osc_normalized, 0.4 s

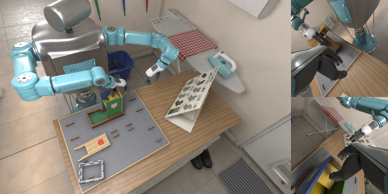R 414 132 1057, 1 1 -100, 0 100 1, 63, tips 15 8 125, 21 86 126, 4 86 125. L 432 352 1082, 3 24 -97, 18 95 24, 30, tips 15 -26 124, 21 -70 126, 4 -71 125. Base. Camera 954 -114 1814, -47 39 -79, 51 85 12

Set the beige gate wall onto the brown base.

[0.000, 0.000, 0.000, 0.000, 0.000, 0.000, -0.99, -0.004, -0.056, -0.005, 0.003, 0.055, 0.001, 0.000, 0.068, -0.004, 0.000, 0.000, 0.000, 0.000, 0.000, 0.000, 0.50, 0.004, -0.028, -0.002, 0.000, 0.024, -0.002, 0.000, 0.010, 0.000, 0.000, 0.000, 0.000]
